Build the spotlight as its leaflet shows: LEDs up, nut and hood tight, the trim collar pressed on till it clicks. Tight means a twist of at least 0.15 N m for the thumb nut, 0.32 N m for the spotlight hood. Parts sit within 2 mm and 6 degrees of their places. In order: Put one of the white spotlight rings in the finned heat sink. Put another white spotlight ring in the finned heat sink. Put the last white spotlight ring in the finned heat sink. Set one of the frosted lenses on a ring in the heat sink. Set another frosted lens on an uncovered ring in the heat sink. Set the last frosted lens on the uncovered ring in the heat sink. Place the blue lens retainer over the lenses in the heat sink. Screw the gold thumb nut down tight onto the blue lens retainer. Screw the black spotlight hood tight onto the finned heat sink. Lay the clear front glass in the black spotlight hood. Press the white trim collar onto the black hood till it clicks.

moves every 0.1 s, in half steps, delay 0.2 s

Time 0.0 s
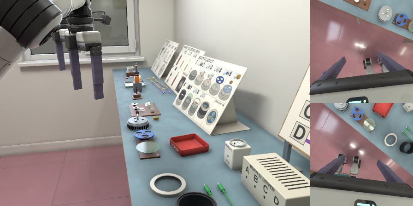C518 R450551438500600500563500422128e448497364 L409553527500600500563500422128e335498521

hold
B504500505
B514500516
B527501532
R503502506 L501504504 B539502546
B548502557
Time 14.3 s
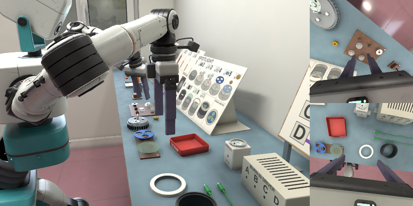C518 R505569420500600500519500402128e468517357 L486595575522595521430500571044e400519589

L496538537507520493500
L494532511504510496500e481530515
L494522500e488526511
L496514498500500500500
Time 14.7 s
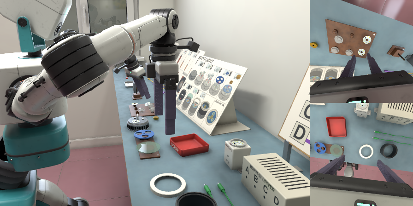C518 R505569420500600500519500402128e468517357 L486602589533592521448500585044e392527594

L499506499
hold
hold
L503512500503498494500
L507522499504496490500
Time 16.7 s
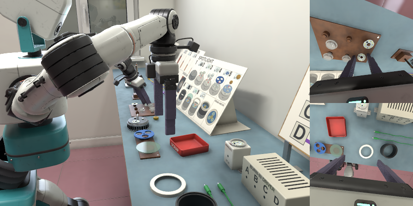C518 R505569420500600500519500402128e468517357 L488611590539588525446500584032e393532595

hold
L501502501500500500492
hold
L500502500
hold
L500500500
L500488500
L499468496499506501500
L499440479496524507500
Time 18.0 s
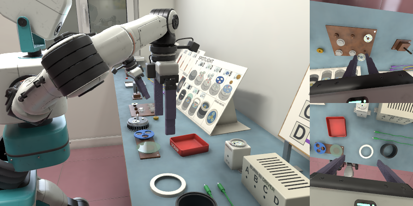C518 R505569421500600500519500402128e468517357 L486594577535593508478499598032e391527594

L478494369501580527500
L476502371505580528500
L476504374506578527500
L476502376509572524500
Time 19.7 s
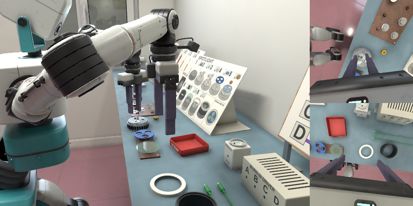C518 R505569420500600500519500402128e468517357 L476598525500600500575500566032e422519575

L500524500
L500520500
L500516500
L500510500
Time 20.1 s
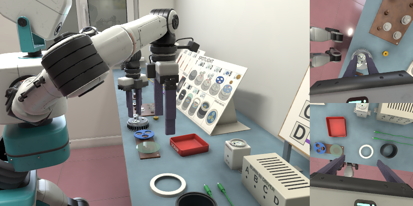C518 R505569420500600500519500402128e468517357 L476603525500600500575500566032e423521576

L500508500
hold
hold
L500500500
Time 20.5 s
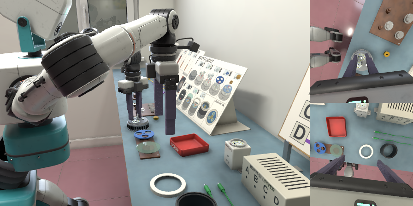C518 R505569420500600500519500402128e468517357 L476605525500600500575500566032e423522576

hold
hold
hold
L500500500500500500510
L500500500500500500506
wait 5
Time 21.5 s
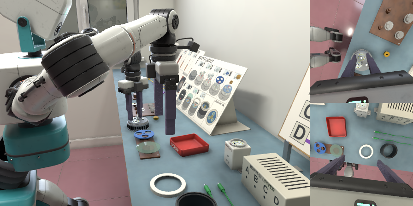C518 R505569420500600500519500402128e468517357 L476605525500600500575500566038e423522576

hold
L500486500
L500472503500500500506
L500456511500506500500
L498448527500514500500
L493464565500532500500
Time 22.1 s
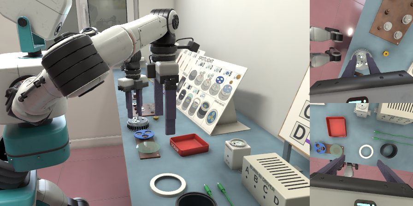C518 R505569420500600500519500402128e468517357 L476601525500600500576500565038e422520576

L489488602500552500500
L487500620500566500500e439528549
L487502626501576501500e437524544
L487504626501580501500
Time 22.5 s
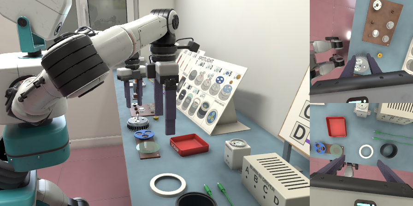C518 R505569421500600500519500402128e468517357 L474595542501600499592500539044e410523586

L486506624501580501500
L488506624503574500500
L490508617503566500500
L494518589501548501500
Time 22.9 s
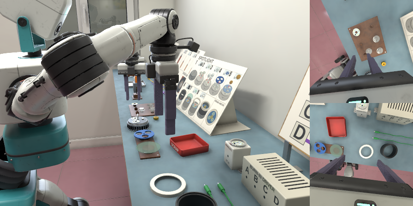C518 R505569421500600500519500402128e468517357 L471596570500600499598500481044e398530593

L500526558500530500500
L505526528501516499500
L505520511e504498499
L504512504e506494497
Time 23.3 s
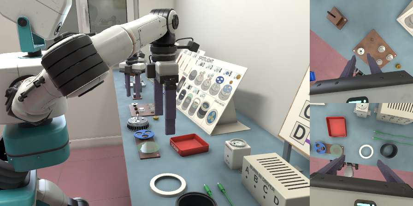C518 R505569420500600500519500402128e468517357 L470600587500600499587499451044e395534595

L504506502e504498499
Le500502500
hold
hold
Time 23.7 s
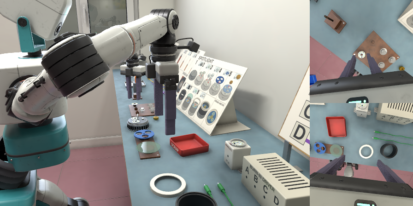C518 R505569420500600500519500402128e468517357 L471602588500600500587500450044e396533594

hold
L500510500
L499522499
L500526497
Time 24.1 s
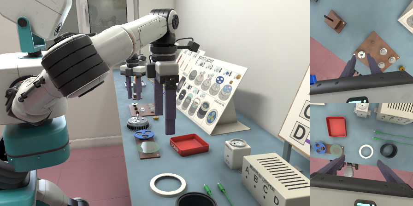C518 R505569420500600500519500402128e468517357 L471604588500600500587500450044e396534594

L501522499
L500516500
L500514500
L500510500
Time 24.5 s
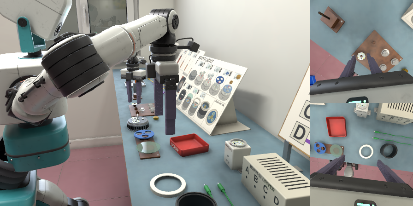C518 R505569420500600500519500402128e468517357 L471608588500600500587500450044e396536595

L500506500
hold
L500502500
L500502500500502500482
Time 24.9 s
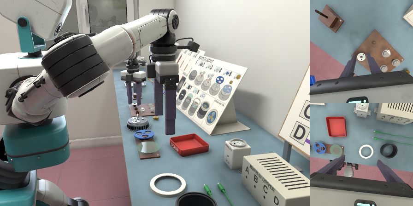C518 R505569420500600500519500402128e468517357 L471610588500600500587500450044e396536595

hold
hold
hold
hold
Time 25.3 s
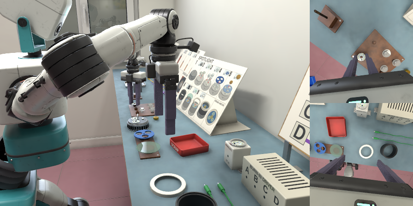C518 R505569420500600500519500402128e468517357 L471610588500600500586500449031e396536595

L500498500500500500494
hold
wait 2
L500488500
L501472499500502500500
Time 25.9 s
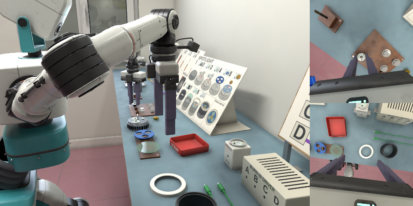C518 R505569420500600500519500402128e468517357 L471610588500600500586500449031e396536595

L503448489500510500500
L505432470501520501500
L511436439501530501500
L516452413500536500500
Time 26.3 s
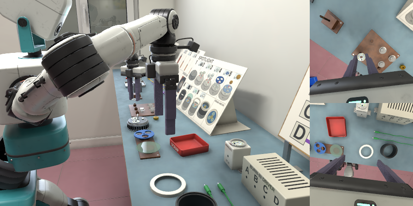C518 R505569421500600500519500402128e468517357 L472599585500600500582500443031e397533594

L517474396499540501500e539476480
L518492389499544501500e546478476
L521500386500546500500
L521500386499546499500
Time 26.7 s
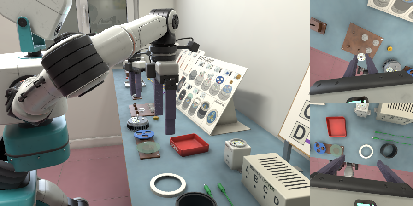C518 R505569420500600500519500402128e468517357 L476592563500600501561501421031e406527589

L520500387497544500500
L520500387499542501500
L520502393500538500500e559488452
L518504403499530499500e552490453
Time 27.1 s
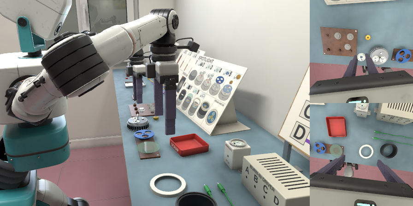C518 R505569421500600500519500402128e468517357 L480592538500600501530501405031e419526581

L516510430497520500500e539498463
L514518459497512500500e527508477
L510518482499506499500
L506514494
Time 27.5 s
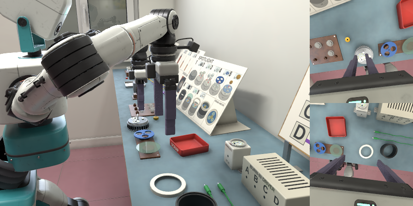C518 R505569420500600500519500402128e468517357 L484595522499600500513500401031e429525572

L503510500
L503506500
hold
hold
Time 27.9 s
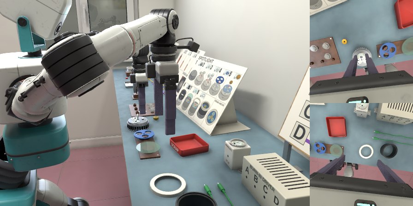C518 R505569420500600500519500402128e468517357 L485597521500600500513500401031e430526572

hold
L499512501
L499526501
L500530500
L500526500500502500500
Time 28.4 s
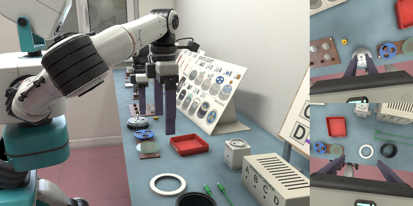C518 R505569420500600500519500402128e468517357 L485599521500600500513500401031e430528572

L499520499
L500516500500500500500
L500510500
L500508500
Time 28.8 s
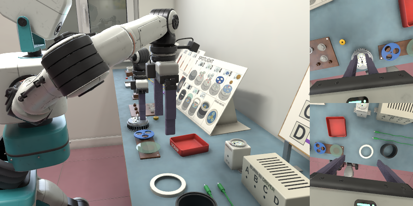C518 R505569420500600500519500402128e468517357 L485604521500600500512500401031e431530573

hold
hold
L500504500500500500510
L500504500500500500507
hold
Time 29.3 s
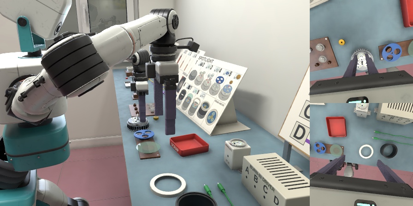C518 R505569420500600500519500402128e468517357 L485605521500600500512500401031e431530573

hold
hold
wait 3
L500490500
L501474501
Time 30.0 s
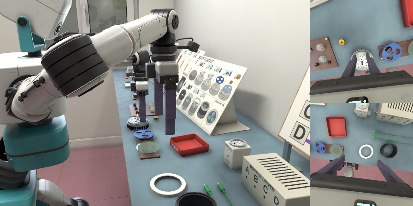C518 R505569420500600500519500402128e468517357 L485605521500600500512500401038e431530573

L503456506
L502448517
L510464551
L518486588e471498528
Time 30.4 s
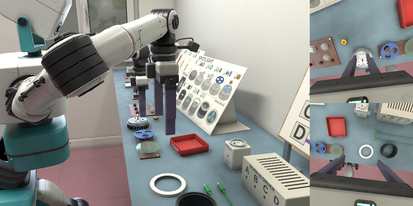C518 R505569420500600500519500402128e468517357 L485596524500600500512500401038e429527573

L520502608
L524504612
L523508611
L523510602
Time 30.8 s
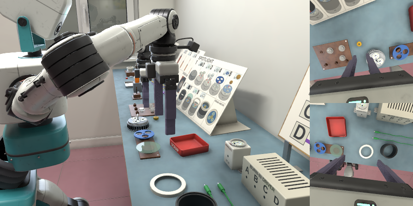C518 R505569420500600500519500402128e468517357 L490596548500600499512499401038e423529579

L518518574
L516522543
L512520519
L507516504
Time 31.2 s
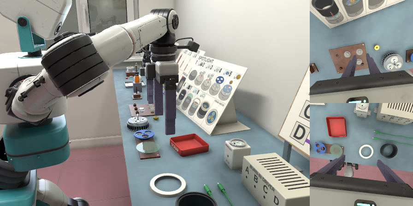C518 R505569421500600500519500402128e468517357 L494599562500600499512499401038e421533582

L504510499
L504506499
hold
hold
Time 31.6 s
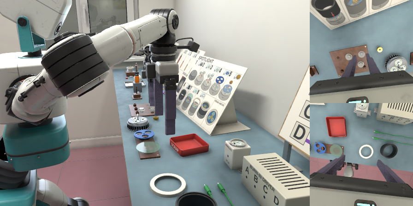C518 R505569420500600500519500402128e468517357 L495602562500600500512500401038e422534581

hold
L501510499
L503520497
L501522499
L500518500
